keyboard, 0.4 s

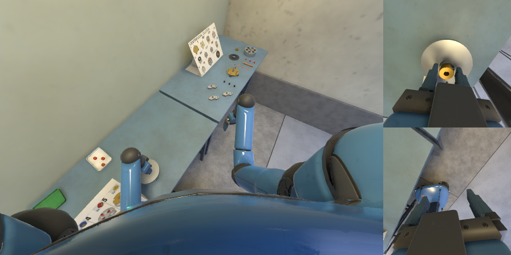R 246 715 424, 0 100 0, 99 0 17, 94. L -254 795 196, 0 100 0, 89 0 -45, 43. Base. Camera 895, 0 86 51, 100 0 0

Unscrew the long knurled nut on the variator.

L> a1 s1 q6 x23
